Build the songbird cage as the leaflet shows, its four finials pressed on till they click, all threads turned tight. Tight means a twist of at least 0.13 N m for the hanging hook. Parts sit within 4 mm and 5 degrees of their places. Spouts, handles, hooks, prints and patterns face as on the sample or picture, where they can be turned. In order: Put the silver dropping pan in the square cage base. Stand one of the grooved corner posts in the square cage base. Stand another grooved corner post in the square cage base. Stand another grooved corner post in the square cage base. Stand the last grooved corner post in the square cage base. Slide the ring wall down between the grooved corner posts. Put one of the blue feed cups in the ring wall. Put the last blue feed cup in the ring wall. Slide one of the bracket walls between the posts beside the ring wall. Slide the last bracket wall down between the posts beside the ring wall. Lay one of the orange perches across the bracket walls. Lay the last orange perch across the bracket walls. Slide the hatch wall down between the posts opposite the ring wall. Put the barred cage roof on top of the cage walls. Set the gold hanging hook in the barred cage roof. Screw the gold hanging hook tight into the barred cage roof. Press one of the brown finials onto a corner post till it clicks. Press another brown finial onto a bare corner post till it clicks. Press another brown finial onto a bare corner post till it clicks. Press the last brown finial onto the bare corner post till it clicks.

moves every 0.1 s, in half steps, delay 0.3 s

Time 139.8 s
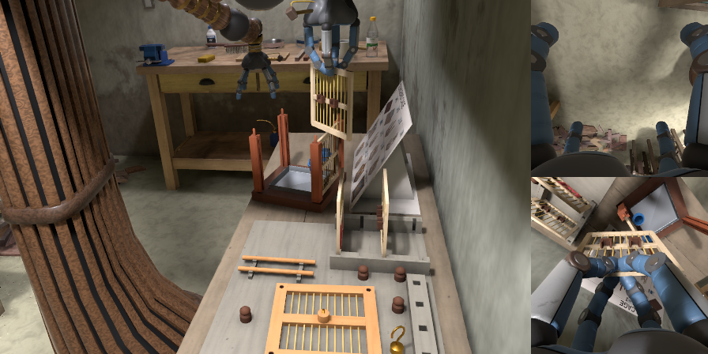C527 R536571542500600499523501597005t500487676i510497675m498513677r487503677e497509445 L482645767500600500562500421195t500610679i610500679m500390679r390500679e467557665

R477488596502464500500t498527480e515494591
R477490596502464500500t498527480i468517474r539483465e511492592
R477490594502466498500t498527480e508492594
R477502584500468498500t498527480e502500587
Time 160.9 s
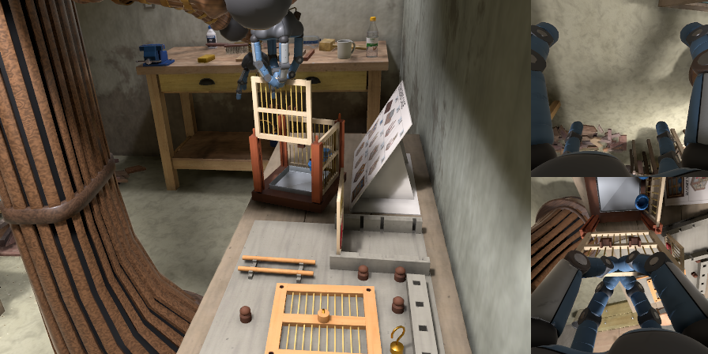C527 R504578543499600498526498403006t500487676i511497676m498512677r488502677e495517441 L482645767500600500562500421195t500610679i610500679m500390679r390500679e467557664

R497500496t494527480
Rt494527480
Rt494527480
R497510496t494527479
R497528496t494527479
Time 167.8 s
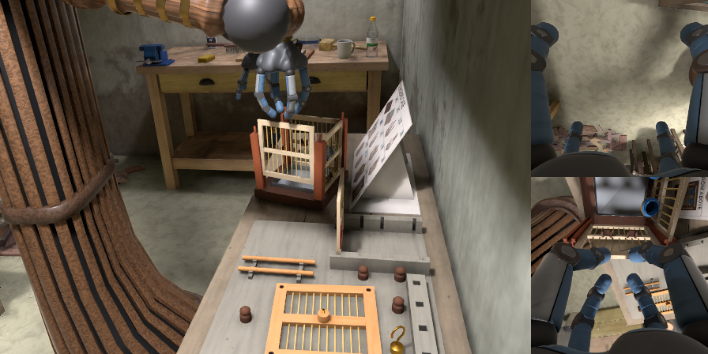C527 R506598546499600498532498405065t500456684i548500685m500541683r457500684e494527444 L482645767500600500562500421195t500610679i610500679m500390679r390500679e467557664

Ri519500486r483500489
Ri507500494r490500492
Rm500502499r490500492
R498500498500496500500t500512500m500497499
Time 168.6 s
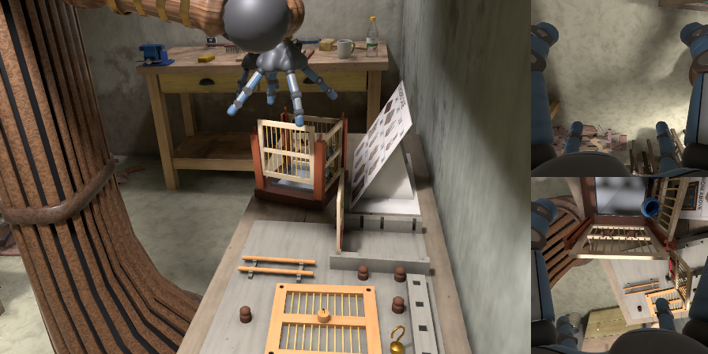C527 R507599546499600498535498406185t500400679i646500657m500604679r355500658e494526444 L482645767500600500562500421195t500610679i610500679m500390679r390500679e467557664

R511500492503466504500t500504500m500489500e502490500
R511500492501466504500t500505500m500489500e505486503
R509498494501466504500t500507500m500488500e505488505
R507500495501464504500t500508500m500488500
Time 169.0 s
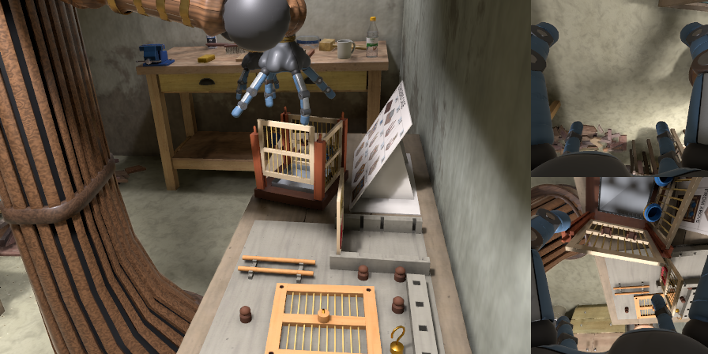C527 R508599546497600499552500414164t500407679i646500657m500591679r355500659e494525443 L482645767500600500562500421195t500610679i610500679m500390679r390500679e467557664

R509500494501464504500t500508500m500488500
R509500494501466506500t500507500m500488500
R509500494501466506500t500507500m500488500
R509500492503466504500t500508500m500488500e503492507
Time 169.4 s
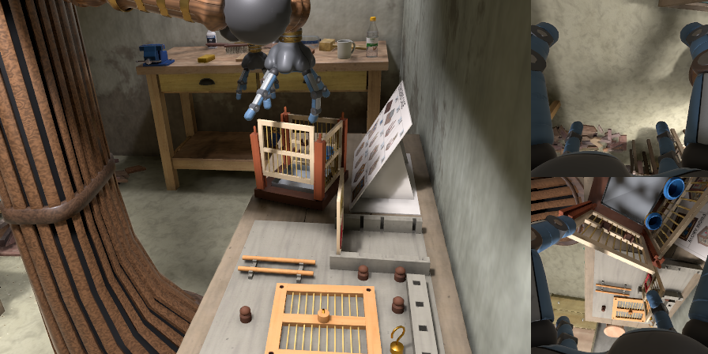C527 R511599544494600498573503432141t500416679i646500657m500577679r355500659e495523443 L482645767500600500562500421195t500610679i610500679m500390679r390500679e467557664

R509500492503466504500t500509500m500488500e503492506
R509498492501466504500t500509500m500488500e507490513
R507500495501466504500t500511500m500488500
R509500494501466504500t500512500m500488500
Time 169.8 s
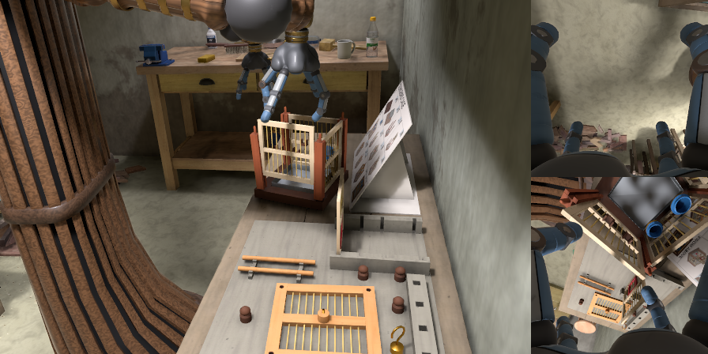C527 R514599543491600497590507456114t500427679i646500657m500561679r355500659e495522444 L482645767500600500562500421195t500610679i610500679m500390679r390500679e467557665

R509500494501466504500t500512500m500488500
R507500495501464504500t500512500m500487500
R507500495501464504500t500513500m500487500
R509500494501466504500t500513500m500487500e504492511
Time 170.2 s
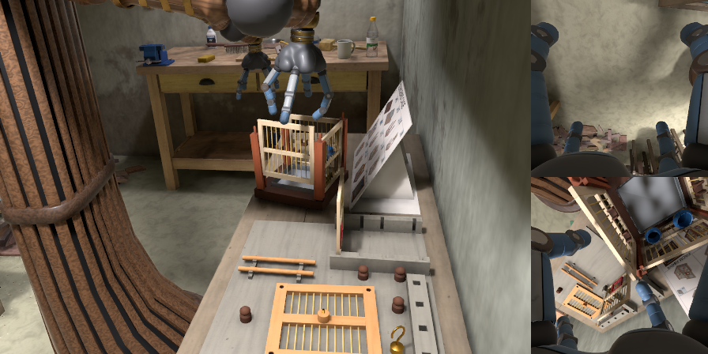C527 R516599542489599495597510479089t500440679i646500657m500548679r355500659e496520445 L482645767500600500562500421195t500610679i610500679m500390679r390500679e467557664

R509500494501466506500t500513500m500488500e505492513
R509498494501466504500t500513500m500494500e505494513
R509498494501466504500t500513499m500496499e505496513
R509500494501466504500t500503499m500495498r499500499e505494513
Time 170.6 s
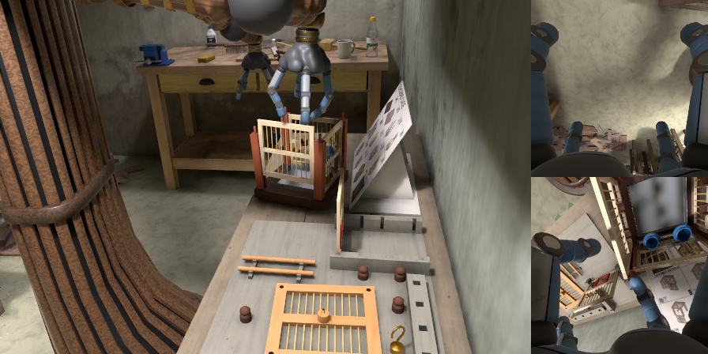C527 R518600542487599493599514506057t500456679i646500657m500533679r355500659e497519447 L482645767500600500562500421195t500610679i610500679m500390679r390500679e467557665

R509500494501466504500t500509495i496500503m500482492r501500501e505494515
R507500495501464504500t500503500i499500500m500499500r499500499e505494515
R507500495501464504500t500502501i501500499m500504502e505496515
R509500494501466504500t500500503e505494517
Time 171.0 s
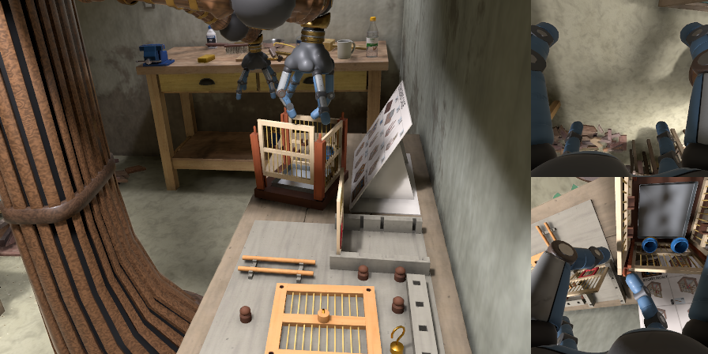C527 R521600540486598489592517535033t500469677i645500658m500522677r356500659e497518449 L482645767500600500562500421195t500610679i610500679m500390679r390500679e467557664

R509500494501466504500t500503499i500500501m500496498r499500499
R509498492501466504500t500513493i494500505m500480489r502500502
R507500493501468504500t500501500i499500500m500502501r497500497
R505498495501474504500i502500499m500509504r497500497
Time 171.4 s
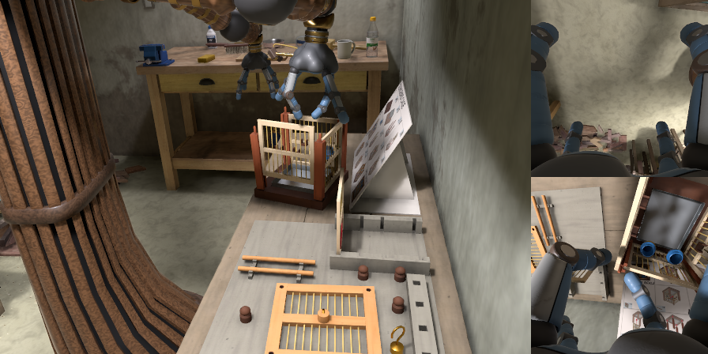C527 R523600540485598486581520556034t500472679i646500657m500525678r356500659e498516452 L482645767500600500562500421195t500610679i610500679m500390679r390500679e467557664

R504498497500482502500t500494504
R502498498502488500500r496500497
hold
Rr498500498
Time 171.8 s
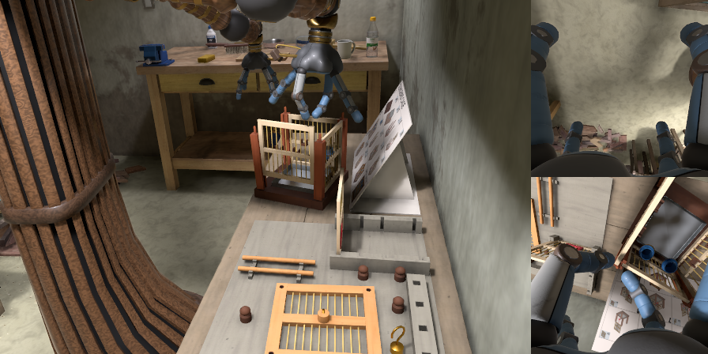C527 R525600539485598484566522572029t500475678i645500658m500523678r357500660e499516453 L482645767500600500562500421195t500610679i610500679m500390679r390500679e467557664

R497500496500500500500
hold
R498498498
hold
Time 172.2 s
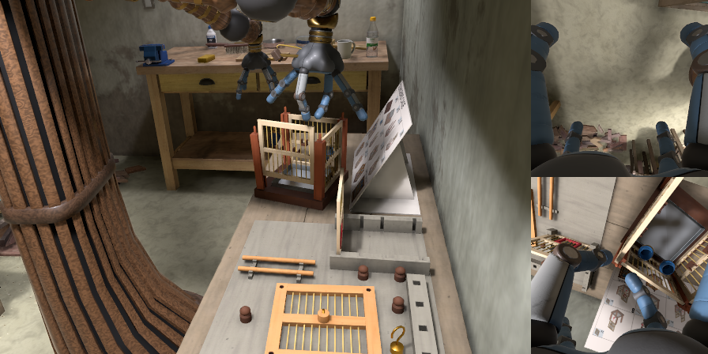C527 R525600539486598484563521575033t500473679i646500657m500526679r354500657e498516453 L481645767500600500562500421195t500610679i610500679m500390679r390500679e467557664

hold
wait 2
R498518498498500500500
R498538498498498500500e501516518
R498548498e501518518
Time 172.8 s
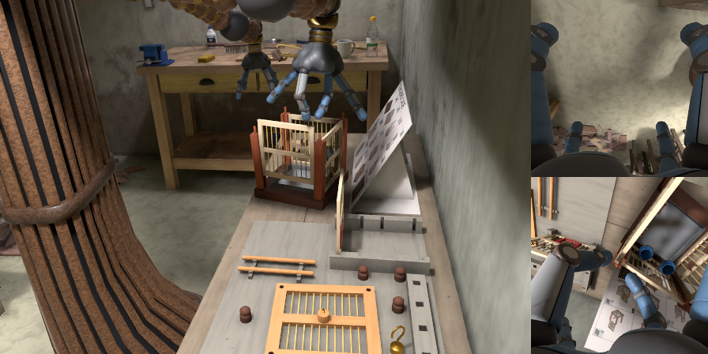C527 R525600539486598484563521575033t500473679i646500657m500526679r354500658e498516453 L482645767500600500562500421195t500610679i610500679m500390679r390500679e467557664

R498548498500498500500
R498546498
R497542496
R497532496
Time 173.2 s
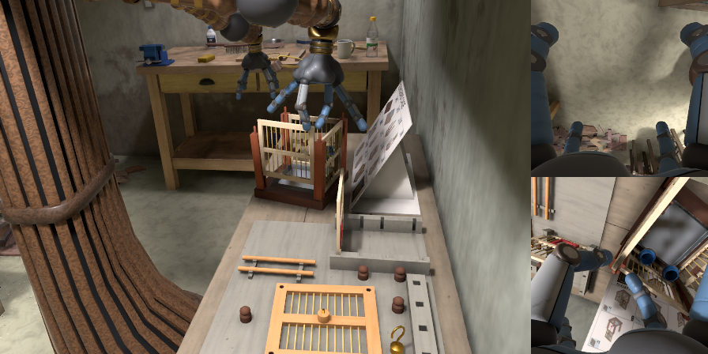C527 R525610539485597483562523575033t500473679i646500657m500526679r354500658e498520455 L482645767500600500562500421195t500610679i610500679m500390679r390500679e467557664

R499522496
R500508498
hold
Rm498502501
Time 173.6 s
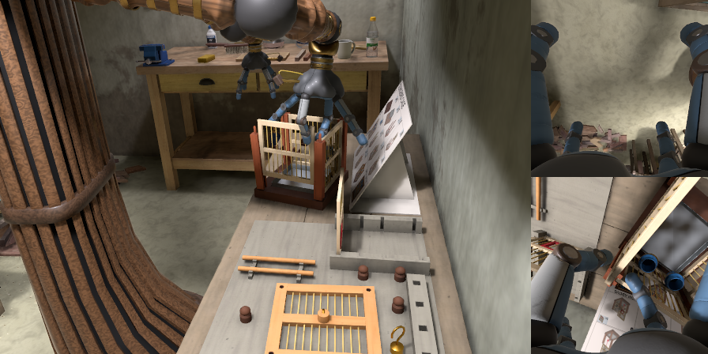C527 R525618539486597483561522576032t500473679i646500657m502525678r354500658e498525456 L481645767500600500562500421195t500610679i610500679m500390679r390500679e467557664

Rm497503501
R499500496500502500500t500503500m498500501
R499500494509508492500t500504499i499500501m498497499r501500501
R500502492516512487500t500513493i495500505m498482491r505500504
R500500490512508490500t500523486i492500506m498468479r507500506
R499498494505504495500t500523485i492500506m498467477r508500506
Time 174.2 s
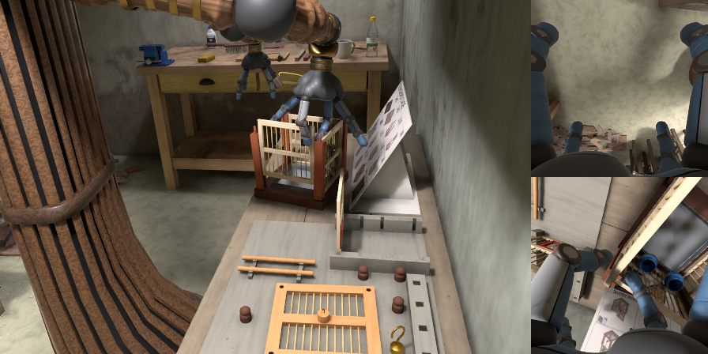C527 R525618539488598486563519575028t500476679i646500657m502524678r354500658e497525453 L482645767500600500562500421195t500610679i610500679m500390679r390500679e467557664

Rt500518489i492500506m496475483r508500506
R498496500t500512493i492500506m497486491r508500506
Rt500507496i492500505m497493496r508500505
Rt500505497i492500505m497497498r508500505
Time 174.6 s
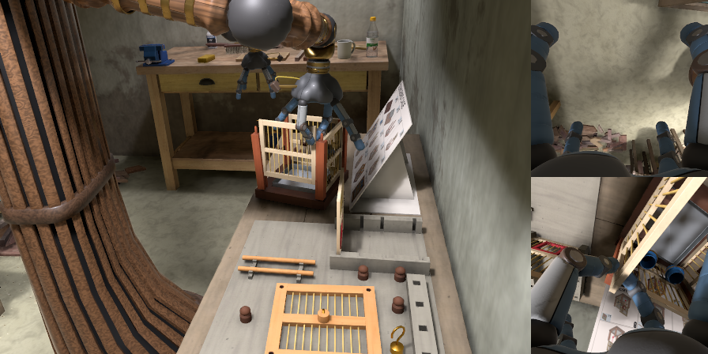C527 R526619538492599492567511573001t500486673i638500664m503507669r362500664e495526448 L482645766500600500562500421195t500610679i610500679m500390679r390500679e467557664

Rt500506498i492500505m497497500r508500505
Rt500502500i492500505m497502503r508500505 L499496494t500497500i497500500m500503500r503500500
Rt500500501i491500505m497505504r509500505 L506494478497506496500t500495500i495500500m500505500r505500500
Rt500498501m497506504 L515490461493510495500i495500500m500505500r505500500
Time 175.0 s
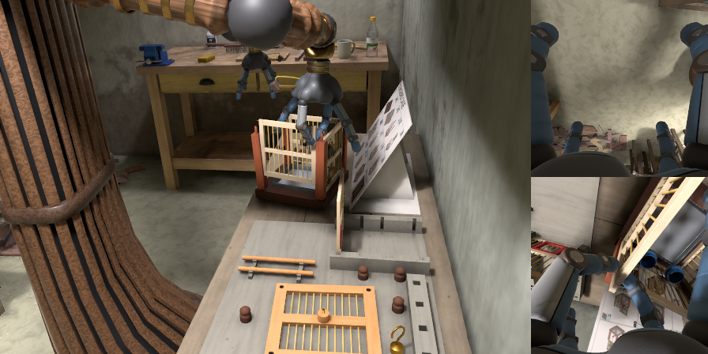C527 R526618538492599491567512573002t500485674i627500671m503508670r373500671e495526448 L482645767500600500562500421195t500610679i610500679m500390679r390500679e467557664

Rt500499501i498500500m498506504r502500501 L521488447491514496500t500496500i495500500m500505500r505500500
Rt500498501i505500497m498506504r495500497 L523488441491514494500t500497500i495500500m500505500r505500500
Rt500496501i510500495m498509504r491500495 L525488438491514494500t500497500i496500500m500504500r504500500
Rt500494502i521500487m497513505r483500490 L525488440491516494500t500497500i496500500m500504500r504500500
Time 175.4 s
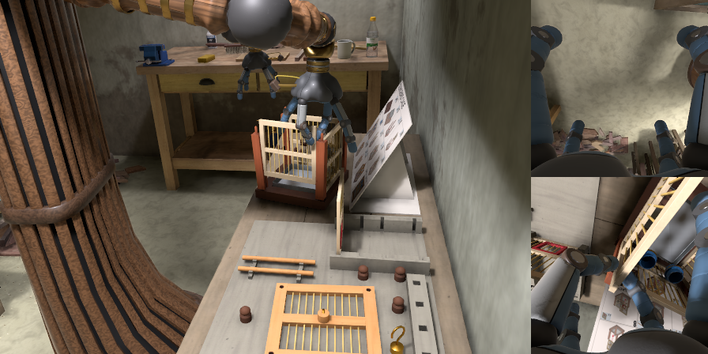C527 R526618538492599491567512573006t500484676i619500676m502510673r381500676e495526448 L484644761502600497558496418189t500605679i604500679m500396679r396500679e470559659

Ri516500489m496513505r484500489 L524488445491516494500t500497500i496500500m500504500r504500500
Ri515500489m496510504r485500489 L513492463493510495500t500497500i496500500m500504500r504500500
Ri509500492m497506502r489500491 L501496486496502499500t500497500i496500500m500504500r504500500
L496498499t500497500i496500500m500504500r504500500
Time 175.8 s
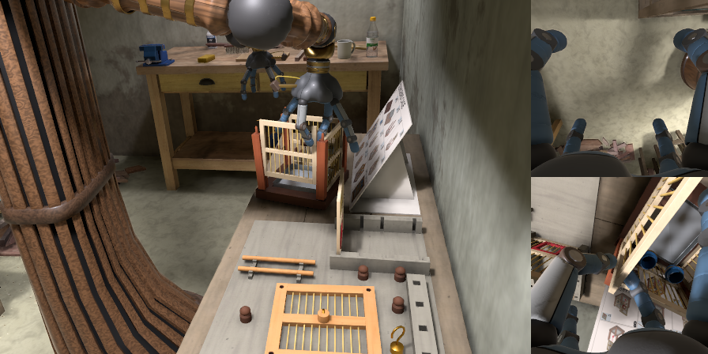C527 R526618538492599491567512573022t500479678i634500667m502520678r367500668e495526448 L490642748507599490547488413179t500600679i598500679m500402679r402500679e475562651

Rm497502501 Lt500496500i496500500m500504500r504500500
Ri503500497 Lt500496500i496500500m500504500r504500500
Ri503500497m498500500 Lt500497500i496500500m500504500r504500500
Ri503500497m498499500 Lt500497500i496500500m500504500r504500500
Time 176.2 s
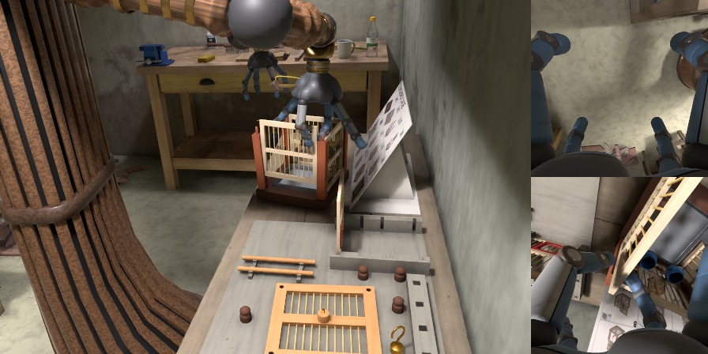C527 R526618538492599491567512573029t500477679i642500661m500527680r355500658e495526448 L491641745507599487545485412170t500596679i593500679m500407679r407500679e475562651

Rm498498500 Lt500497500i496500500m500504500r504500500
Ri506500495 Lt500496500i496500500m500504500r504500500
Rm499498499 Lt500496500i496500500m500504500r505500500
Ri505500496m499498499 Lt500496500i495500500m500505500r505500500
Ri503500497m499498499 Lt500497500i495500500m500505500r505500500
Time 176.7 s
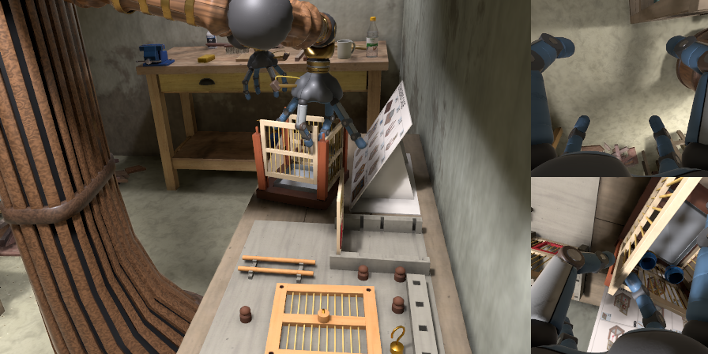C527 R526618538492599491567511573028t500477679i640500663m499525680r355500659e495526448 L491641745507599487545485412157t500590679i587500679m500413679r413500679e475562651

Rm500498499 Lt500497500i495500500m500505500r505500500
Rm500497499 Lt500496500i495500500m500505500r505500500
Lt500496500i495500500m500505500r505500500
Lt500496500i495500500m500505500r505500500
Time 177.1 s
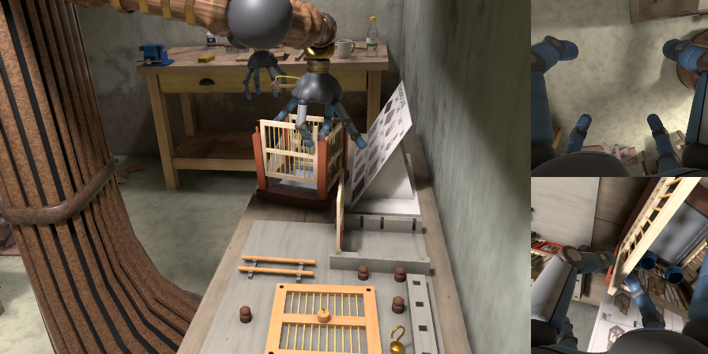C527 R526618538492599491567512573027t500477679i645500659m499524680r355500659e495526448 L491641745507599487545485412148t500586679i582500679m500418679r418500679e475562651

Rm500498499 Lt500496500i495500500m500505500r505500500
Lt500496500i495500500m500505500r505500500
Lt500496500i495500500m500505500r505500500
Lt500496500i495500500m500505500r505500500
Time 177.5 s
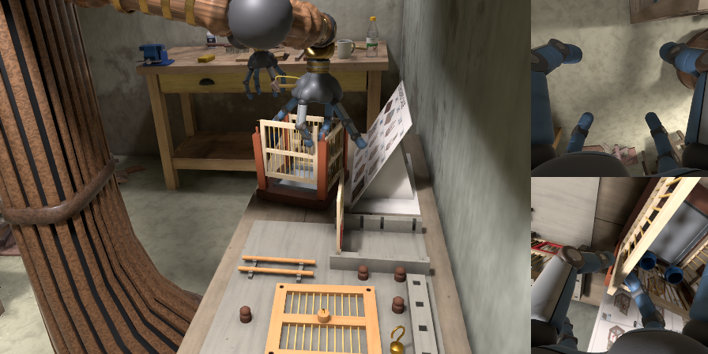C527 R526618538492599491567512573025t500477679i646500657m500523679r355500659e495526448 L491641745507599487545485412137t500581679i576500679m500424679r424500679e475562651

Lt500496500i495500500m500505500r505500500
Lt500495500i495500500m500505500r505500500
Lt500495500i495500500m500505500r505500500
Lt500495500i495500500m500505500r505500500
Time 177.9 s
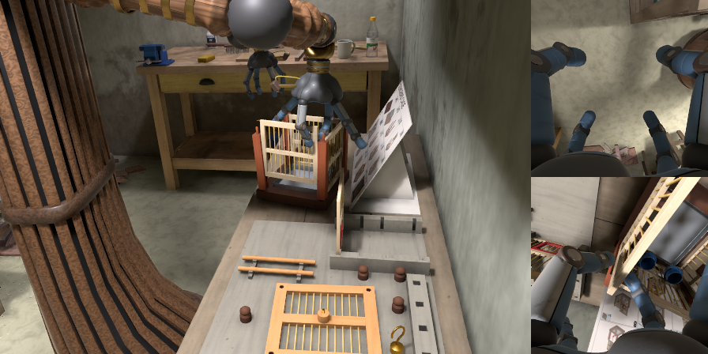C527 R526618538492599491567512573025t500477679i646500657m500522679r355500659e495526448 L491641745507599487545485412125t500575679i570500679m500430679r431500679e475562651

Rm500500499 Lt500495500i495500500m500505500r505500500
Lt500495500i495500500m500505500r505500500
L500496492500502498500t500495500i495500500m500505500r505500500
Rm500501500 L509492474497506496500t500495500i495500500m500505500r505500500
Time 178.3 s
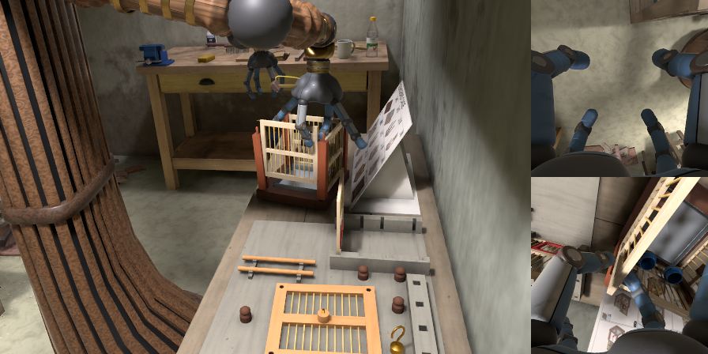C527 R526618538492599491567512573025t500477679i646500657m500522679r355500659e495526448 L491641745507599487545485412115t500570679i565500679m500435679r436500679e475562651

Rm500501501 L516490456493510495500t500495500i495500500m500505500r505500500
L522488445491514494500t500495500i495500500m500505500r505500500
L525488440491516494500t500495500i495500500m500505500r505500500
L525486440491516494500t500495500i495500500m500505500r505500500
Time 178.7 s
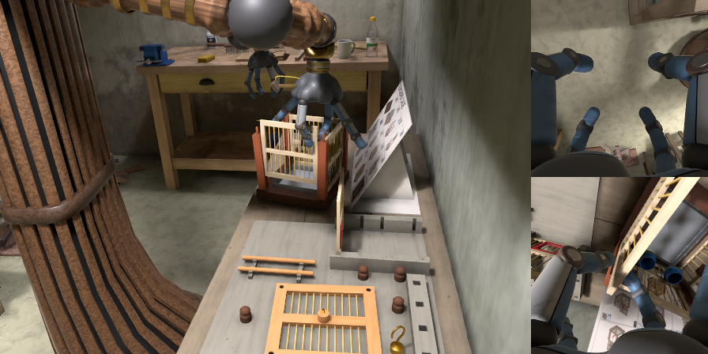C527 R526618538492599491567512573025t500478679i646500657m500522678r355500659e495526448 L493641742509599486542483411102t500563679i559500679m500441679r441500679e476563647

L525486440489516494500t500494500i495500500m500505500r505500500
L525488440488516492500t500494500i495500500m500505500r505500500
L525488440488516492500t500494500i495500500m500505500r505500500
L525488438489516494500t500494500i495500500m500505500r505500500e516496475
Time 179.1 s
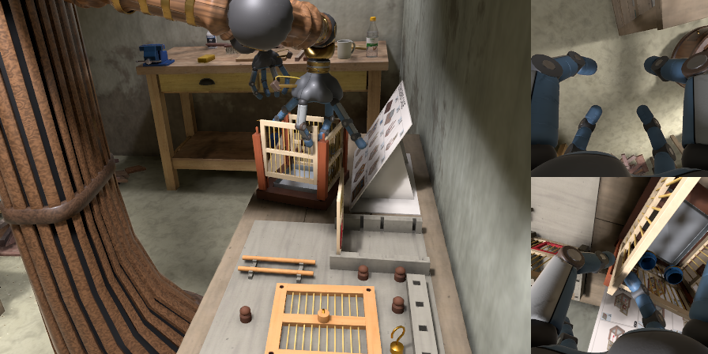C527 R526618538492599491567512573026t500478679i646500657m500523679r355500659e495526448 L499638729511597478531476408090t500557679i553500679m500447679r447500679e479565640

L527486438489516494500t500494500i495500500m500505500r505500500
L527486440489516494500t500494500i495500500m500505500r505500500e520488476
L525488440489516494500t500494500i495500500m500505500r505500500e528474474
L525488440488516492500t500494500i495500500m500505500r505500500e536462475
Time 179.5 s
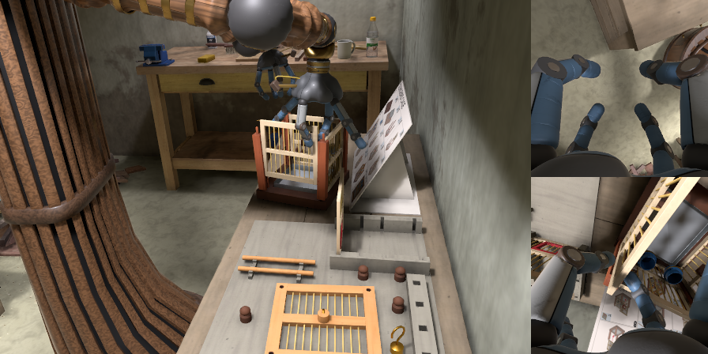C527 R526618538492599491567512573026t500478679i646500657m500523679r355500659e495526448 L505636716513594469518467407076t500549679i547500679m500453679r453500679e482565633

L527486440490516492500t500494500i495500500m500505500r505500500e540456474
L527486440491516494500t500494500i495500500m500505500r505500500e538454475
L527486438489516494500t500494500i495500500m500505500r505500500e537450479
L525486438489516494500t500494500i495500500m500505500r505500500e535448481
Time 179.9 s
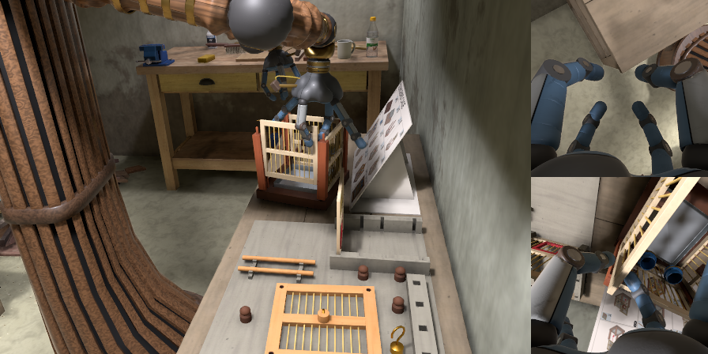C527 R526618538492599491567512573026t500478679i646500657m500523679r355500659e495526448 L511634703514591460505459409062t500541679i541500679m500459679r459500679e489559626

L525486440491516494500t500494500i495500500m500505500r505500500e533448482
L527486440491516494500t500494500i494500500m500506500r506500500e532446484
L527486440489516496500t500494500i494500500m500506500r506500500e528444487
L525486440489516496500t500494500i494500500m500506500r506500500e524446489
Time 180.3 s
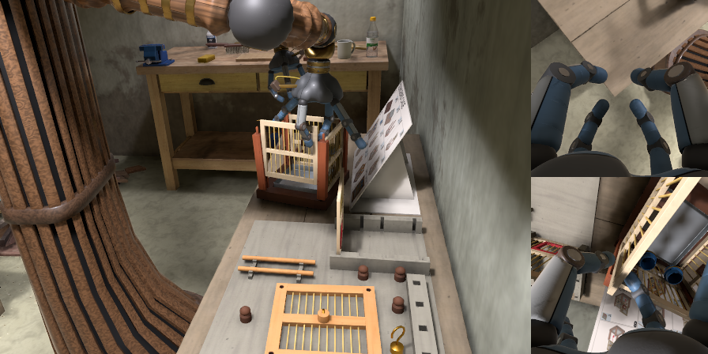C527 R526618538492599491567512573026t500478679i646500657m500523679r355500659e495526448 L518631689514587452491453412049t500533679i535500679m500465679r465500679e497548620

L525486440491518494500t500494500i494500500m500506500r506500500e523444494
L527486440491518494500t500494500i494500500m500506500r506500500e521442492
L527486440491516494500t500494500i494500500m500506500r506500500e520442496
L525486440491516494500t500494499i494500499m500506499r506500499e516446499
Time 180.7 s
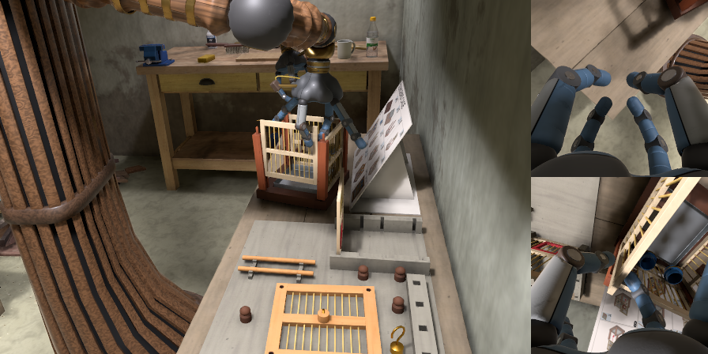C527 R526618538492599491567512573026t500478679i646500657m500523679r355500659e495526448 L524629676512582444479447418034t500526679i528500679m500471679r472500679e503536617

L527486440491516494500t500494499i494500499m500506499r506500499e511464492
L527486440491516494500t500495500i494500500m500506500r506500500e505488485
L525488438491516494500t500496500i495500500m500505500r505500500e505496481
L525488438489516494500t500496500i495500500m500505500r505500500
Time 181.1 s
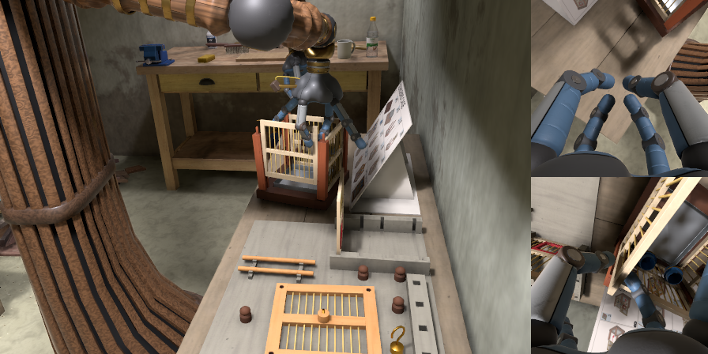C527 R526618538492599491567512573026t500478679i646500657m500523679r355500659e495526448 L530626663509577437466443425020t500518679i521500679m500479679r479500679e507524614

L527486438489516494500t500495500i494500500m500506500r506500500
L527486440490516492500t500495500i495500500m500505500r505500500
L527488440490516492500t500495500i494500500m500506500r506500500
L527488440491516494500t500495499i493500499m500506499r507500499
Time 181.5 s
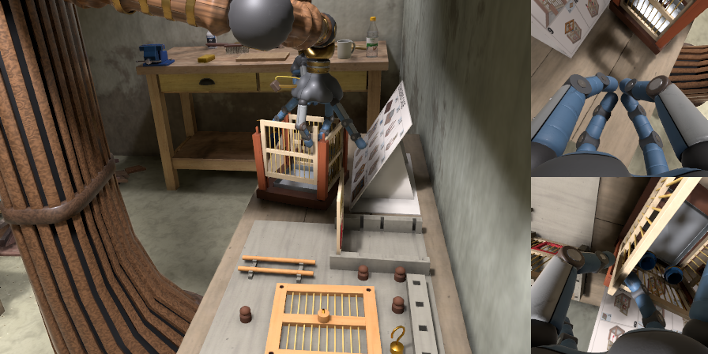C527 R526618538492599491567512573026t500478679i646500657m500523679r355500659e495526448 L537624648503571430453439436007t500512679i515500679m500485679r486500679e508523609

L525488438491516494500t500497499i496500498m500504498r504500498e502498487
L525486438488514492500t500494497i491500495m500508496r509501495
L527486438488514492500t500493497m500508496
L527488440490516492500m500508496
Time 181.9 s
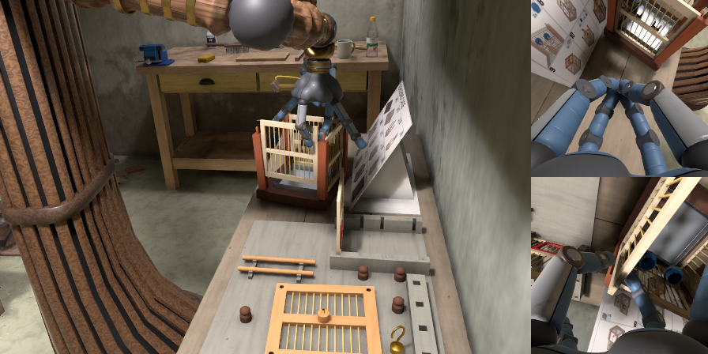C527 R526618538492599491567512573026t500478679i646500657m500523679r355500659e495526448 L543622636499567426444438445002t500510680i513499681m500488681r488499681e508523604

L527488440490516492500t500494497i491501496
L527488438491516494500i492500496r508500496e499502492
L525488438491516494500t500495497e499502496
L523488441491514494500e499504496
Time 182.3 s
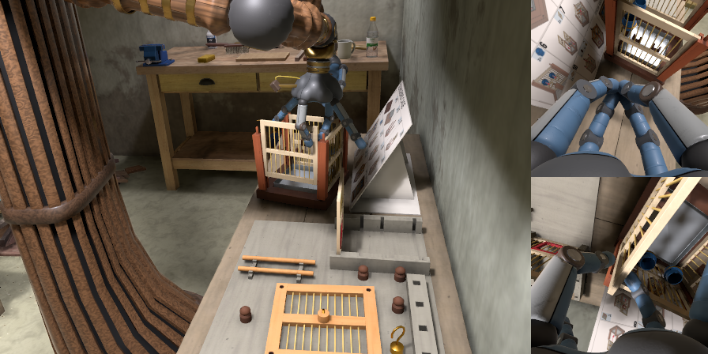C527 R526618538492599491567512573026t500478679i646500657m500523679r355500659e495526448 L549619623493561421434438457000t500509680i512499680m500489680r488499681e508523600

L522492443491512494500t500495497
L516496446493510493500
L509500451495508495500i493500496
L502504459495506497500t500495497
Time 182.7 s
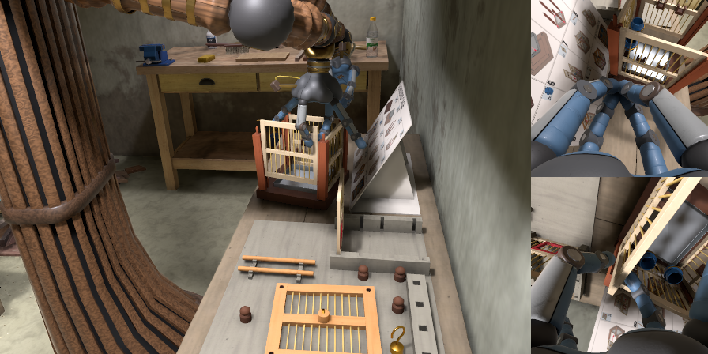C527 R526618538492599491567512573026t500478679i646500657m500523679r355500659e495526448 L555617610487556418427438470000t500509680i512499681m500489680r488499681e508523597

L499508464m499507496r507500496
L498510470498502498500
L495508474t500496497m500507496r507499496
L494508479i493499496
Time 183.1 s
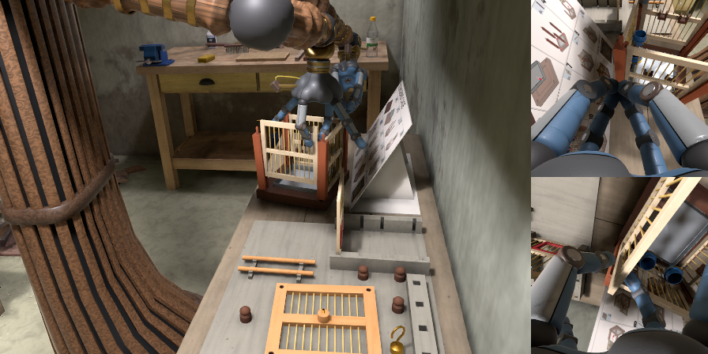C527 R526618538492599491567512573026t500478679i646500657m500523679r355500659e495526448 L557618600483553417424439477001t500509680i512499680m500489680r488499681e508525593

L495508483i494499496e498504500
L495506485
L495506487
L493506485r506499496
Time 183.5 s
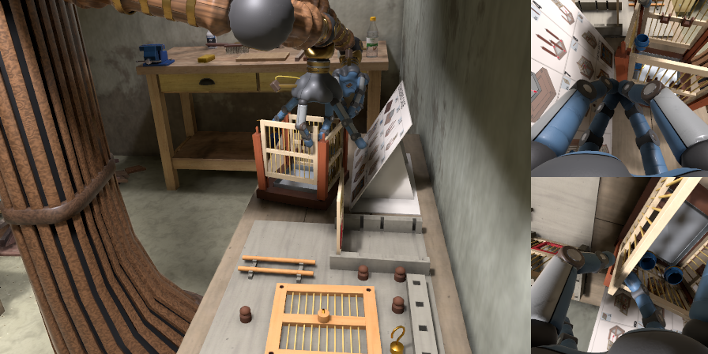C527 R526618538492599491567512573026t500478679i646500657m500523679r355500659e495526448 L557621595483553417423440478001t500509679i512499680m500489680r488499680e507525590

L493506485
L495506485
L495506487m500506497
L493506487r506499497
